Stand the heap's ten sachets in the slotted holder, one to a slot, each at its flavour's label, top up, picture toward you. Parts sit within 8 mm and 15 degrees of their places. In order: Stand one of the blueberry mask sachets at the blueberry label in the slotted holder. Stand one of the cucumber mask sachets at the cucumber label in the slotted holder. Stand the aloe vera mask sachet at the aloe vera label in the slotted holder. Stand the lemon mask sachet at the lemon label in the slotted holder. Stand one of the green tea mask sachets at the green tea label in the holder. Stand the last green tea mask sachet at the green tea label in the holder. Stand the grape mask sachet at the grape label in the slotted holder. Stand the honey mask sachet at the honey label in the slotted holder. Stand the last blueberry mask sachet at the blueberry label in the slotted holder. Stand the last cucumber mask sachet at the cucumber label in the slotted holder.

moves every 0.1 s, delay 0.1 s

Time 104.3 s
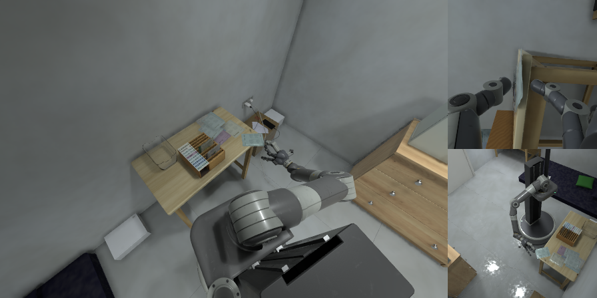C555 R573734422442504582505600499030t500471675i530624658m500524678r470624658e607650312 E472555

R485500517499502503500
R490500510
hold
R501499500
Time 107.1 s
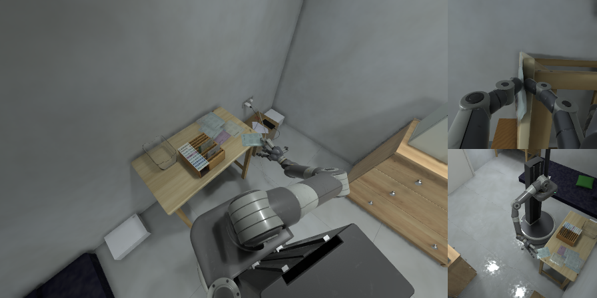C555 R568734428444503583502600497000t500488677i530619662m500511680r470619662e605651314 E472555

Ri500497502r500498501
R500499500499500500500i500500499
R500495500498501498500i500501499r500500499
R500490500497501496500i500501500m500492497r500499500
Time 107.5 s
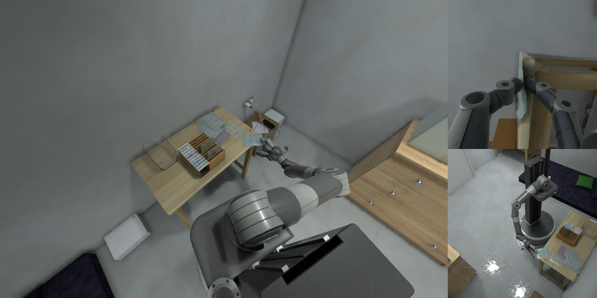C555 R568734428444504583502600496000t500488677i530616664m500511680r470616664e606649314 E472555

R500484500495500494500r500501500
R499480500492500492500
R499477500489500491500i500502498
R498474500487499490500r500501499
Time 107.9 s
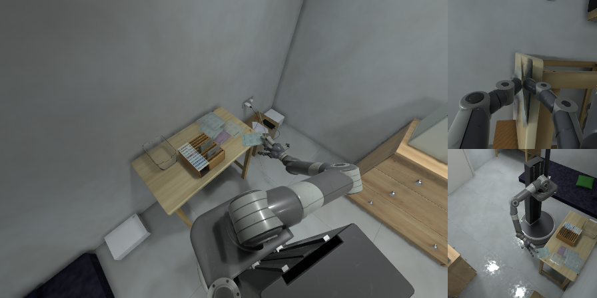C555 R568727428446518582512598487000t500488677i530617664m500511680r470618663e610632313 E472555

R497474500486498489500r500503498
R496476500485498489500i500499500
R494476500486498489500
R494476500486498488500
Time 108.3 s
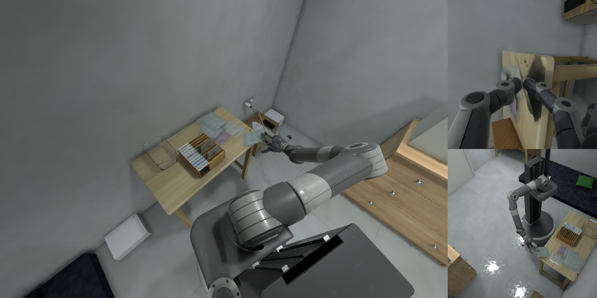C555 R567717428450543575528590467000t500488677i530618662m500511680r470620662e607603319 E472555

R493476500486498488500e470439521
R492475501486497488500e462440523
R491474500487497487500e453440524
R489472501488498486500
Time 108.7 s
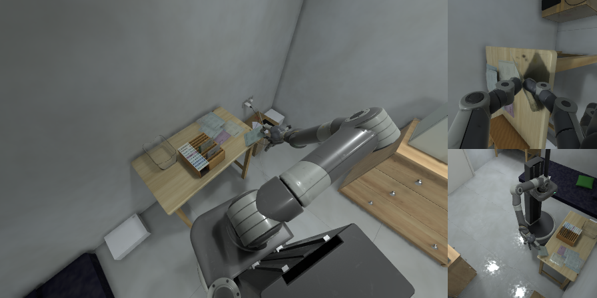C555 R564706427458566562545575451000t500488677i530617663m500511680r470618662e591577328 E472555

R487472500489499485500
R486472500490499485500e436452516
R486473499491499486500e439460512
R486476499493500487500e440467508
